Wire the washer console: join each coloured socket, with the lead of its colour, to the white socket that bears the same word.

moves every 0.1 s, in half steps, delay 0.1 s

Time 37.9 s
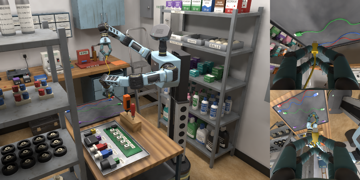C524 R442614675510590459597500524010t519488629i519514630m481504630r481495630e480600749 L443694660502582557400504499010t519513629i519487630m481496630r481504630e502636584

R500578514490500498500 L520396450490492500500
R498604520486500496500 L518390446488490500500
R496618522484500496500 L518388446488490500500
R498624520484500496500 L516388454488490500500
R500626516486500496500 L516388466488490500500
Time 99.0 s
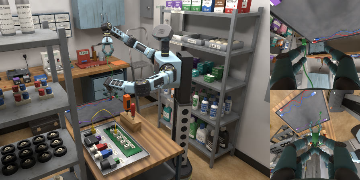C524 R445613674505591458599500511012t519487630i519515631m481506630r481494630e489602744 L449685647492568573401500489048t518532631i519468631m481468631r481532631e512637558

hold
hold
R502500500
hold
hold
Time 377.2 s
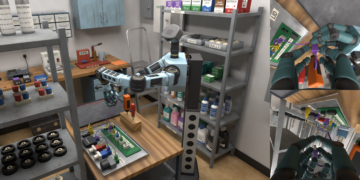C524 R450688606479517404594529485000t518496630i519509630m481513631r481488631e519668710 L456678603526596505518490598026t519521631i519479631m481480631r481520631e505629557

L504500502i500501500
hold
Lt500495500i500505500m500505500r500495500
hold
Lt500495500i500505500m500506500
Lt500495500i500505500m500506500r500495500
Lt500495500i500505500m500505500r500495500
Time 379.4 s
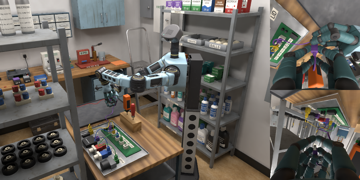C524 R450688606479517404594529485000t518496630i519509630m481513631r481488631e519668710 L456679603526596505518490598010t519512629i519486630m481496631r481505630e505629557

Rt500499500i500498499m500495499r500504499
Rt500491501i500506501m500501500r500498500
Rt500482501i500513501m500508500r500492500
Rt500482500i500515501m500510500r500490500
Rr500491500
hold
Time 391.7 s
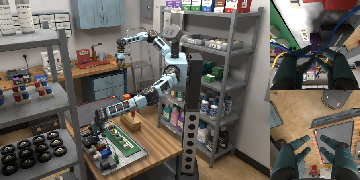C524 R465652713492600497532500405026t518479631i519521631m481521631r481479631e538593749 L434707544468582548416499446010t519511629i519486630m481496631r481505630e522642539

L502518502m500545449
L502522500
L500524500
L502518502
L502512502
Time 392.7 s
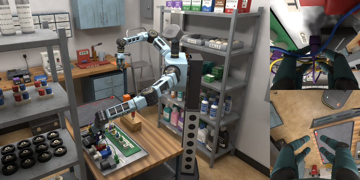C524 R465652713492600497532500405026t518479631i519521631m481521631r481479631e538593749 L434710544468582548416499446009t517511629i519485630m481496631r481505630e521644540

hold
hold
hold
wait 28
L504500500t502468477i500548456m500545450r500456453
L504496500t501468478i500547458m500544453r500457455
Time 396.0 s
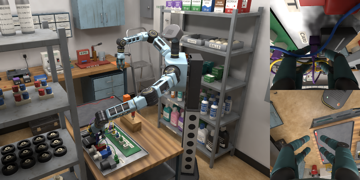C524 R465652713492600497532500405026t518479631i519521631m481521631r481479631e538593749 L434710544468582548416499446009t517511629i519485630m481496631r481505630e521644540

L504494500t501476486i500539472m500535469r500466471
Lt500494498i500517492m500509492r500491493
Lt500508502i500496500m500486500r500513501
Lt500511503i500494501m500483501r500516502
Lt500510502i500493501r500514502
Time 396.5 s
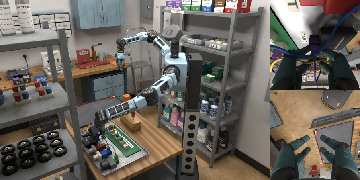C524 R465652713492600497532500405026t518479631i519521631m481521631r481479631e538593749 L434710543468582548416499446013t518513630i519485630m481494629r481507629e522644540

hold
Lt500501500i500498500
hold
L504496502
L504494502t500499500
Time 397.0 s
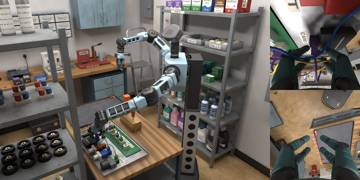C524 R465652713492600497532500405026t518479631i519521631m481521631r481479631e538593749 L434710543468582548416499446027t518522631i519479631m481479631r481520631e522644540

L504492502
L502492502
L502486502
L502480502
L504470502
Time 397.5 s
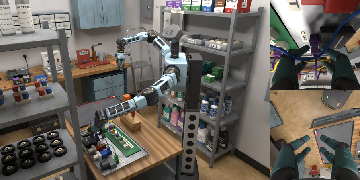C524 R465652713492600497532500405026t518479631i519521631m481521631r481479631e538593750 L434708543468582548416499446027t518521631i519479631m481479631r481521631e522643539

L504466502
L504466502
L504472502
L504482504
hold
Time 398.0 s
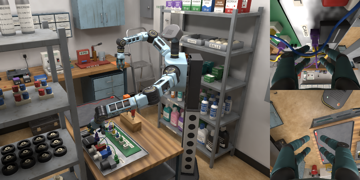C524 R465652713492600497532500405026t518479631i519521631m481521631r481479631e538593750 L434702543468582548416499446027t518521631i519479631m481479631r481521631e524641538

hold
Lt500494500i500505500m500505500r500495500
hold
Lt500494500i500505500m500505500r500495500
Lt500494500i500505500m500505500r500495500
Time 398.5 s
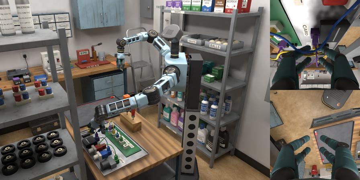C524 R465652713492600497532500405026t518479631i519521631m481521631r481479631e538593749 L434701543468582548416499446018t518516631i519482631m481483631r481517631e524640538

Lt500494500i500505500m500505500r500495500
Lt500494500i500505500m500505500r500495500
Lt500494500i500505500m500505500r500495500
Lt500494500i500505500m500505500r500495500
Lt500494500i500505500m500505500r500495500
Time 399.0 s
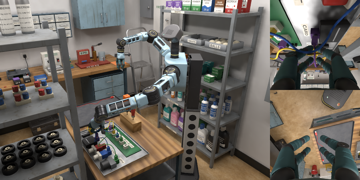C524 R465652713492600497532500405026t518479631i519521631m481521631r481479631e538593750 L434701543468582548416499446004t518508632i519489631m481489631r481510631e524640538

Lt500493499i500500499m500505500r500495500
Lt500498499i500500499m500505500r500495500
Lm500506500r500494500
Lm500506499r500494499
Lt500492496i500510496m500510495r500490495
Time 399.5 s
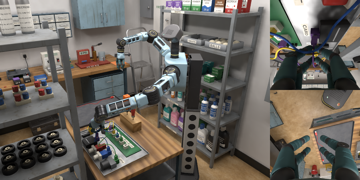C524 R465652713492600497532500405026t518479631i519521631m481521631r481479631e538593749 L434701543468582548416499446003t518506632i519487632m481493632r481506632e524640538

Lt500483492i500523489m500523486r500477486
Lt500481490i500526486m500526483r500474483
hold
Lt500486493i500521490m500521488r500480488
Lt500490495i500514494m500514492r500486492
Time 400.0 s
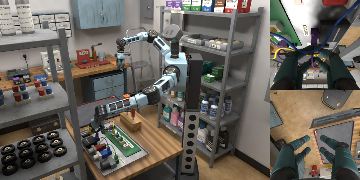C524 R465652713492600497532500405026t518479631i519521631m481521631r481479631e538593750 L434701544468582548416499446000t518503631i519489631m481495632r481505632e524640538

Lt500494497i500508497m500509495r500491495
hold
Lm500509496
hold
L500498500
L496498500r500491496
L494498498
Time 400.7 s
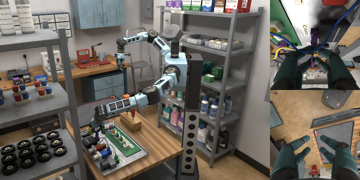C524 R465652713492600497532500405026t518479631i519521631m481521631r481479631e538593749 L434701543468582548416499446000t518504631i519488631m481494631r481506631e524640538

hold
hold
hold
hold
hold
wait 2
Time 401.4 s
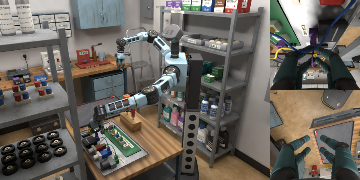C524 R465652713492600497532500405026t518479631i519521631m481521631r481479631e538593749 L433701543468582548416499446000t518504631i519488631m481494632r481506631e522641539

hold
L502504502
L500508502
L500516502
L500522502t500492497i500511496m500511495r500489495
L500530502t500492496i500513495m500513494r500488494
L500532502t501491496i500515494m500514493r500486493
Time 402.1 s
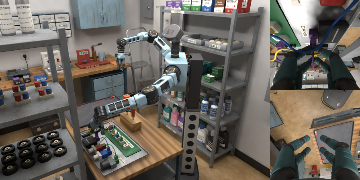C524 R465652713492600497532500405026t518479631i519521631m481521631r481479631e538593749 L433703543468582548416499446001t518503631i519487631m481494631r481506631e522641539

L500532502t501490496i500516494m500515493r500485493
L500528502t501489495i500517493m500516492r500484492
Li500518493m500517491r500483491
Lt501487494i500519492m500518490r500482490
Lt501487493i500520491m500519489r500481489
Lt501486493i500521491m500521489r500479489
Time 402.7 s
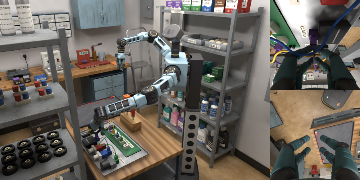C524 R465652714492600497532500405026t518479631i519521631m481521631r481479631e537593749 L433704544468582547416498445000t518504631i519488630m481495631r481505631e521642540

L502524498502500500500t501485492i500522490m500522487r500478487
Lt501484492i500523490m500523487r500477487
Lt501483491i500524488m500524485r500476485
Li500526488m500525485r500475485
L504516498t501482490i500527487m500526484r500474484
L504508496t501481490i500528486m500527483r500473483e502492498
L504500496t501480489i500529485m500528482r500472482
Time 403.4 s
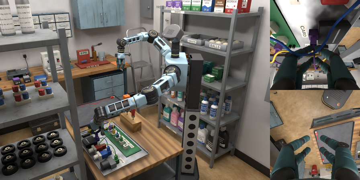C524 R465653714492600497532500405026t518479631i519521631m481521631r481479631e537593749 L433704544468582547416499445000t518504631i519488630m481495631r481505631e521642540

L504492496i500530484m500529481r500471481
L506490496t501479487i500531482m500530479r500470479
L506490498t500479487i500532481
Lt500478486i500533479m500532477r500469477
Li500534479r500468477
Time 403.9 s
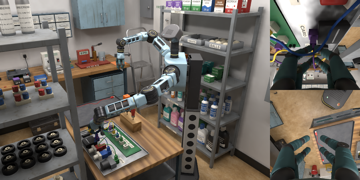C524 R464653713492600497532500405026t518479631i519521631m481521631r481479631e538593750 L433703543468582548416499445000t519503631i519487631m481495631r481505631e522640539

Lt500477485i500535477m500533475r500467475
Lt500476484i500536476m500534474r500466474
Li500537475m500535473r500465473
L504494500t500475483i500538474m500536472r500465472
L504510500t500474482i500539473m500536471r500464471
L504526500i500539472m500537470r500463470
Re494510502 L504530500t500473481i500540471m500538469r500462469
Lt500472480i500541470m500539467r500462467
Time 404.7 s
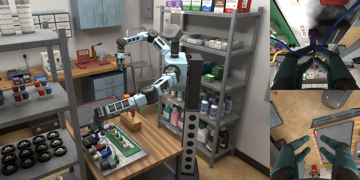C524 R465652713492600497532500405026t518479631i519521631m481521631r481479631e538592750 L433704543467581548416499445000t518503631i519488631m481495631r481504631e522641540

L504516498i500541469m500539466r500461466
L504504496
L504500496t500482487i500531480m500529478r500472478
L504498496t500503497i500509495m500503495r500497495
Lt500519500i500491500m500483500r500517500
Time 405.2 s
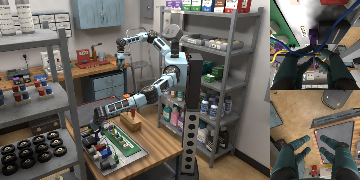C524 R464653713492600497532500405026t518479631i519521631m481521631r481479631e537594750 L433704543468582548416499445000t518504631i519488631m481495631r481504631e521641540

Lt500521501i500487501m500481501r500519501
Lt500519502i500485502
L504496502t500507501i500491501
L506492502i500497500
L508484496
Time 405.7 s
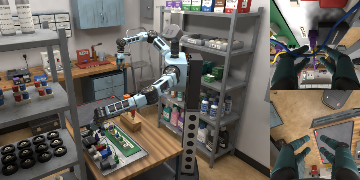C524 R465652713492600497532500405026t518479631i519521631m481521631r481479631e537594750 L433704542468582548416499445034t518526631i519475631m481477631r481522631e522641539

L514472486t500499500i500501500
L520456476i500501500
L526438466
L532424458
R502500502 L534410456
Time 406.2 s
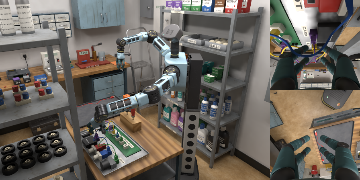C524 R465652713492600497532500405026t518479631i519521631m481521631r481479631e538594750 L436697539468582548416499445033t518525631i519476631m481476631r481524631e525638537

L534398458
L530388462
L528382468t500504500i500496500m500496500r500504500
L524386482500502500500
L522398504500506500500
